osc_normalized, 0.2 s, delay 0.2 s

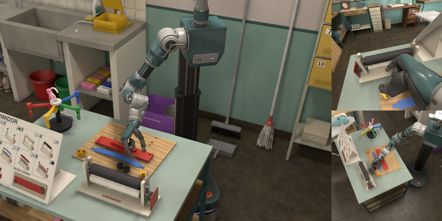R 517 -408 154, 56 28 -78, 39 -92 -6, 26, tips 15 18 124, 15 75 125, 6 43 74, -10 40 66, -22 39 59. Base. Camera 1717 -585 1171, -81 20 -55, 23 97 2

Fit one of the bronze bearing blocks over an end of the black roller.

[-0.035, 0.046, -0.165, -0.030, -0.023, -0.176, 0.51, -0.002, -0.023, 0.004, -0.002, 0.030, 0.004, 0.000, -0.001, 0.007, 0.000, -0.002, 0.006, 0.000, 0.000, 0.000, 0.000, 0.000, 0.000]
